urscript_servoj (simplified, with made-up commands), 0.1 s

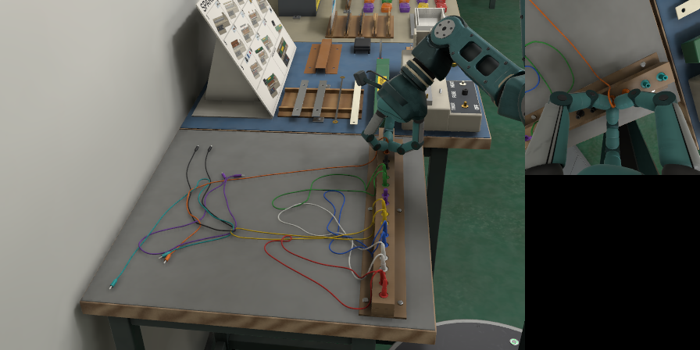R joints 61 -26 125 47 -91 86, 255 -112 36, 20 -10 -97, -82 -56 -11, 3, tips 0 -11 135, 11 6 135, -6 4 135. Torso joints 734. Base. Camera 289 978 677, 16 -83 -54, -99 -16 -6
servoj([1.0666, -0.4530, 2.1850, 0.8210, -1.5951, 1.4980])
rq_move(249)
set_thumb([0.000, -0.011, 0.135])
set_index([0.011, 0.006, 0.135])
set_middle([-0.006, 0.004, 0.135])
set_torso([0.734])
set_base([0.000, 0.000, 0.0000])

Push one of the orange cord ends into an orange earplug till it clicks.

servoj([0.9793, -0.3768, 2.1827, 0.7557, -1.6706, 1.6700])
rq_move(240)
set_thumb([0.000, -0.013, 0.134])
set_index([0.012, 0.007, 0.135])
set_middle([-0.009, 0.005, 0.135])
set_base([0.000, 0.000, -0.0002])
